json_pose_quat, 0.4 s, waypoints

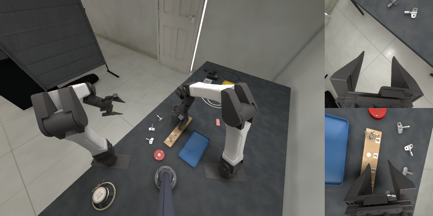R 265 -37 69, -33 34 -88, 22 93 28, 48. L 340 298 112, 35 -50 -79, -92 -2 -39, 75. Camera -83 7 641, 64 6 -76, 9 -100 0
{"right": {"position": [0.265, -0.037, 0.069], "rotation": [0.184, -0.084, -0.966, -0.162], "gripper": 0.048}, "left": {"position": [0.340, 0.298, 0.112], "rotation": [0.044, 0.641, -0.698, 0.318], "gripper": 0.075}}

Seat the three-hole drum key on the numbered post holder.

{"right": {"position": [0.307, -0.042, 0.064], "rotation": [0.018, 0.080, -0.979, -0.186]}, "left": {"position": [0.340, 0.299, 0.112]}}
